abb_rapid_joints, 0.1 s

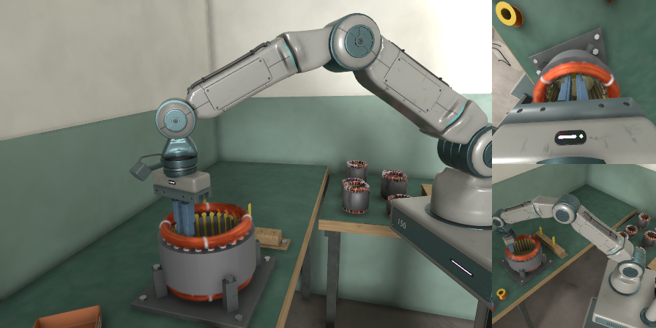R joints -1 49 3 67 -2 64 -45, 703 26 162, 1 0 -100, 76 -65 1, 9. Torso joints 491. Base. Camera 650 639 459, -12 -96 -27, -99 13 -4
MoveAbsJ [-1.0,48.6,2.6,67.3,-2.2,63.6,-45.5], vmax, fine, tool0;
g_MoveTo 8.7;
Set_torso [490.9];
Set_base [0.0,0.0,0.0];

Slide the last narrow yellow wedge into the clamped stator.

MoveAbsJ [-1.0,48.8,2.6,67.4,-2.2,63.2,-45.5], vmax, fine, tool0;
g_MoveTo 0.0;
Set_base [-0.1,0.0,0.0];
